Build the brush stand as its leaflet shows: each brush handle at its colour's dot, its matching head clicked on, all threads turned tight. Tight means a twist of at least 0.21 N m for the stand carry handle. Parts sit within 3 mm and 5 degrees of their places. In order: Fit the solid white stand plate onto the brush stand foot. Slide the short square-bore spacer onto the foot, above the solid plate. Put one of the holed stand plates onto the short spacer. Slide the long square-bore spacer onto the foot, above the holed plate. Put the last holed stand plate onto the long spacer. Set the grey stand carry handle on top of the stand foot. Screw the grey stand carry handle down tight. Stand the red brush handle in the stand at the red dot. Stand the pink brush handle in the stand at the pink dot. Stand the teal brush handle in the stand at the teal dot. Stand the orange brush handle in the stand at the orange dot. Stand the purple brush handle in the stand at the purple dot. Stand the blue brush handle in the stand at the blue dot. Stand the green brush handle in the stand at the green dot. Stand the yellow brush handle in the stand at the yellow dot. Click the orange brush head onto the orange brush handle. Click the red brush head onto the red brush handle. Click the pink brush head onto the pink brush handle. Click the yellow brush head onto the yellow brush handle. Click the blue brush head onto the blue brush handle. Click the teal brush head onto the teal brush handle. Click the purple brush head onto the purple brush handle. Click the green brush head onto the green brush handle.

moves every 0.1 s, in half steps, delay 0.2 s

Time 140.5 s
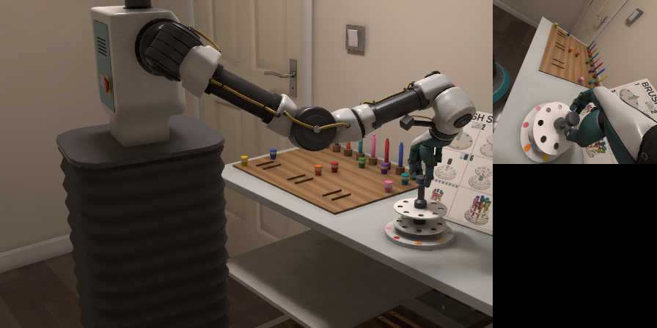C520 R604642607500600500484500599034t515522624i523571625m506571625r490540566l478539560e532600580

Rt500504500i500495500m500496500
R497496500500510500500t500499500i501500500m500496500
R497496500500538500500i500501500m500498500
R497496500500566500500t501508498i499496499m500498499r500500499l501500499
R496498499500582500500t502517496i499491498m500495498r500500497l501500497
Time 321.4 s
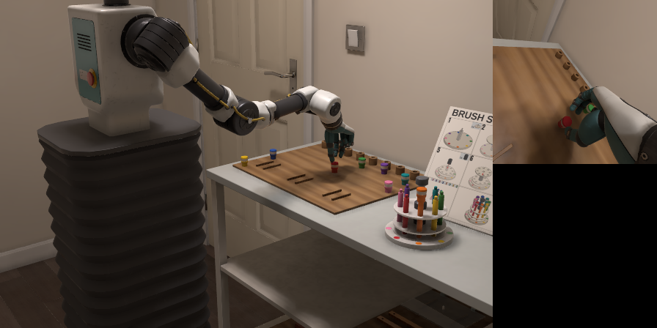C520 R568665725502600503551496586033t515523624i524571625m506571625r490540566l479539559e491611657

R494510500
R493524499
R494528497499498499500
R497520497
R497510500
hold
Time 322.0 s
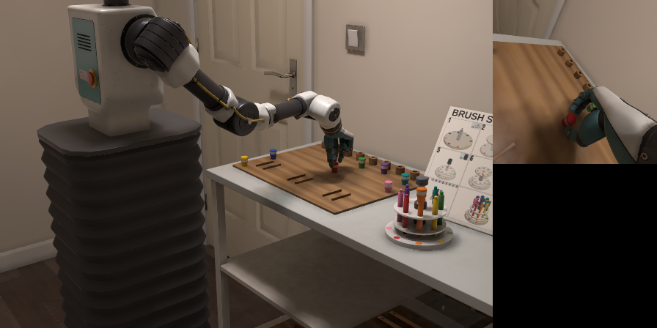C520 R568670724502600503550497586033t515523624i524571625m506571625r490540566l479539559e491611657

hold
hold
hold
Rt500505500i500496500m500496500
R497496500500502500500
Rt500505500i500496500m500496500
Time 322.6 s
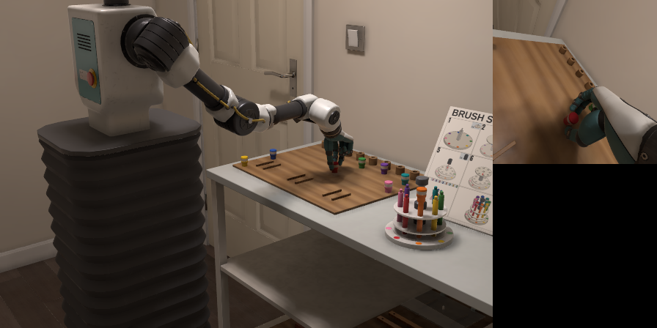C520 R567671724502600503550497586031t515524624i524570625m506570625r490540566l479539559e491611657

Rt500504500i500495500m500496500
Rt500504500m500496500
Rt500504500i500495500m500496500
Rt500499500i500495500m500496500
R497494500t500501500i500499500m501500500
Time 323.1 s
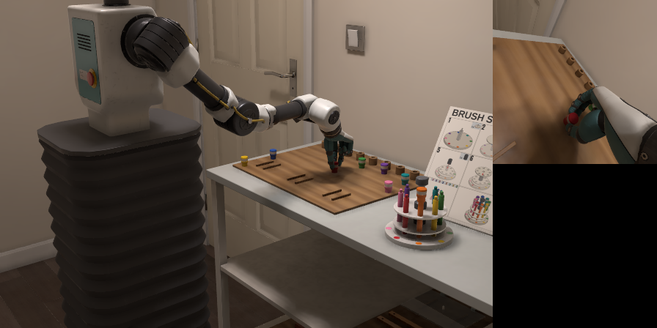C520 R567671724502600503551497586019t515530624i524564625m506564625r490540566l479539559e491611657

R499472496501498499500t501512496i499496498m500496498r500501499l500500499
R500450486t503524492i498492497m500492496r500500497l501500497
R507450453500496500500t504529488i498487495m499488494
R516460422499494501500t503526490r500500497
R520470404500492500500i498486495m500488495r500500497l501500497
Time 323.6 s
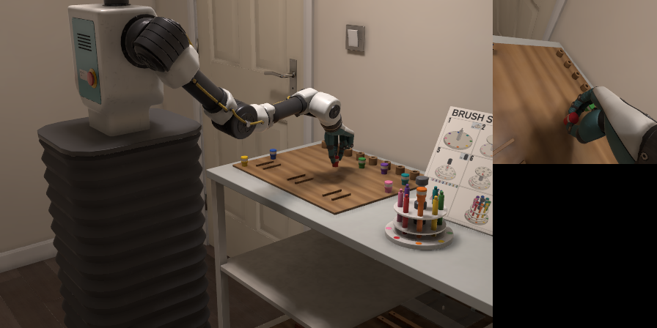C520 R568663720503600503549496587015t515533623i524563625m506563625r490540564l479539557e490615654

R520474398500492500500m500488495r500500497
R519476400499492501500r500500497
R519476402499492501500r500500497l500500498
R519476402500492500500
R519476402500492500500
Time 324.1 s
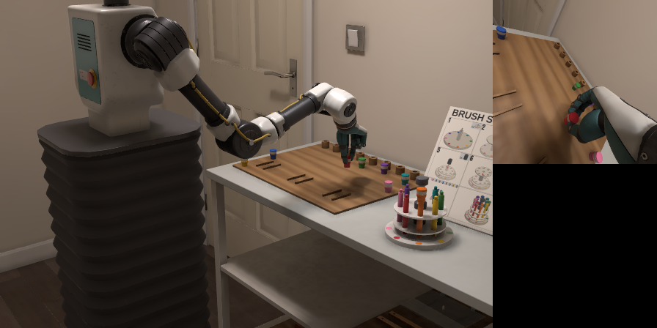C520 R574657693502600503543496590014t515533624i524562625m506563624r491540559l479539554e494623636

R519476402500492500500r499501498l500501499
R520476401500492500500
R520474398500492500500
R519476400499492501500r500502499l500501499
R520476401499492501500
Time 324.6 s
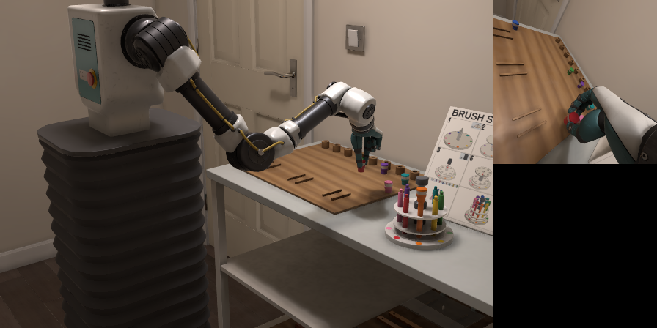C520 R580651665502600503536496593014t515533624i524562625m506563624r490540557l479540552e501623611

R519476402501492501500
R520474401500492500500
R520474401500492500500
R519474402500492500500
R517476401500492500500
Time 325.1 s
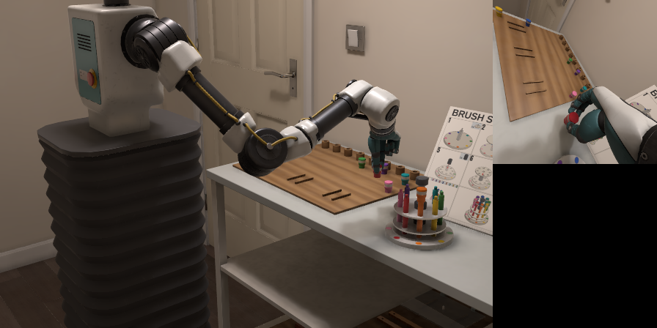C520 R585645638502600503529496596014t515533624i524562625m506563624r490542556l478541551e507614585

R519476402500492500500
R519474402500492500500
R517476407500492500500
R516480417500494500500
R511486438500496500500
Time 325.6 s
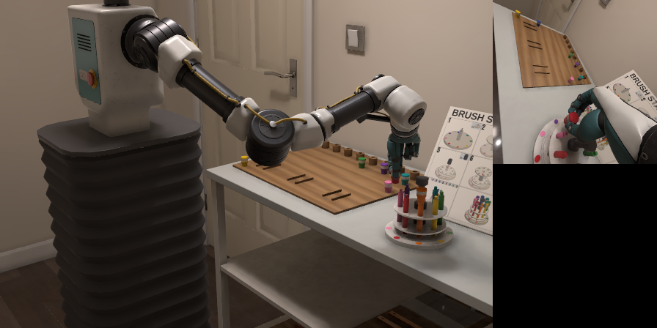C520 R591640611501600504521496598014t515533624i524562625m506563624r490542556l478541551e510599568

R506494460499496501500
R501498482
hold
hold
hold
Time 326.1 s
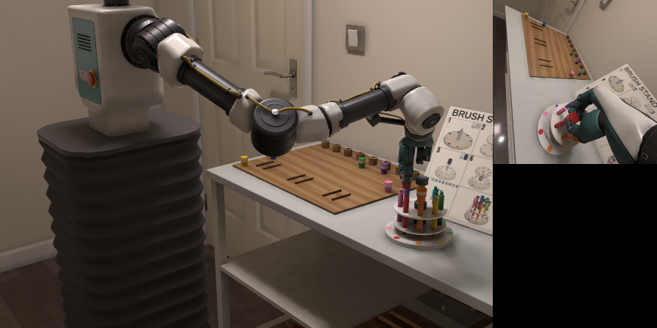C520 R593638601501600504518496598014t515533624i524562625m506563624r490542556l478541551e512595566

hold
hold
R497496500
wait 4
R496500501
R496504501
R499506501
R499506501
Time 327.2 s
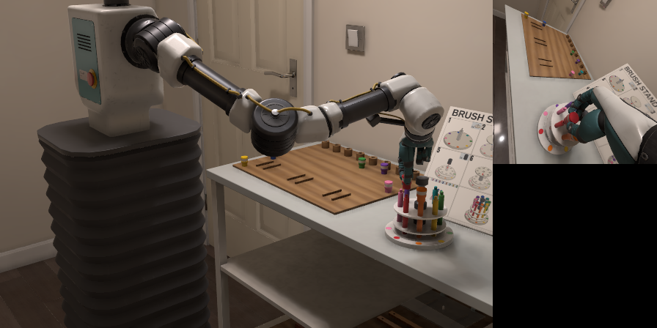C520 R593639601501600503518497598014t515533624i524562625m506563624r490542556l478541551e512595566

R497506503
R497508503
R499508501
R497506500
R497506500
